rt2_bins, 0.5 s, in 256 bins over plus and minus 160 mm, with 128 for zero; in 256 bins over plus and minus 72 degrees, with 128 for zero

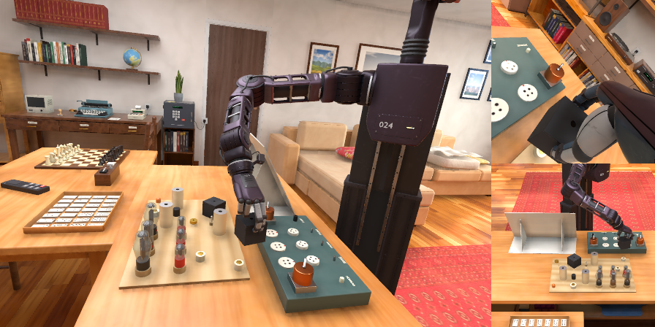R 483 -285 942, 0 0 -100, 57 82 0, 53, tips 13 8 105, 20 73 106, 5 73 105, -9 35 47, -18 35 43. Base. Camera 1018 -43 1259, -86 -43 -28, -47 88 8

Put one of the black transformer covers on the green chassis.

0 142 205 156 128 128 110 135 128 128 128 128 128 128 128 128 128 128 128 128 128 129 127 128 128 128
